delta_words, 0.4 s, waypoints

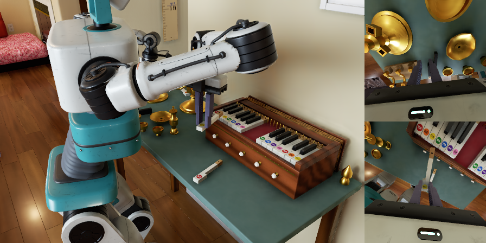R 60 490 880, -1 100 0, 82 1 -57, 20. L -181 588 1306, -19 98 -2, 48 7 -87, 24. Base. Camera 658, -1 48 87, 100 2 0

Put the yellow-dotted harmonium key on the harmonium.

R right 162 up 16 near 3 tipnear 3 cw 20 tipleft 3 close 20 L right 0
